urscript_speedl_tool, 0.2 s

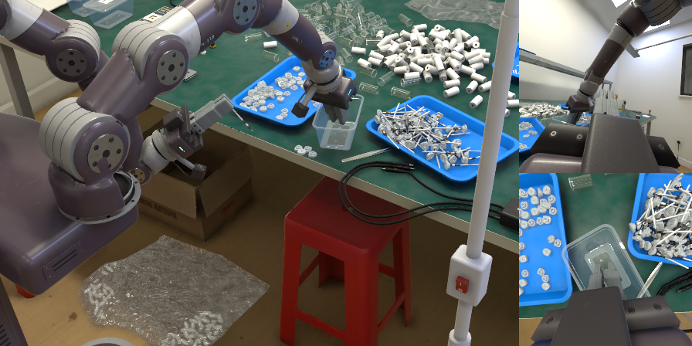R 116 849 1298, 23 91 35, 83 0 -55, 11. L -116 719 1160, 84 -53 10, 13 2 -99, 2. Camera 900, -4 61 79, 100 7 0

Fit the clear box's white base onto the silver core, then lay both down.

speedl(in_tool([0.029, -0.014, -0.211, 0.00, -0.03, -0.10]), a=5) # right
rq_move(232) # right
speedl(in_tool([0.000, 0.000, 0.000, 0.00, 0.00, 0.00]), a=5) # left
rq_move(248) # left
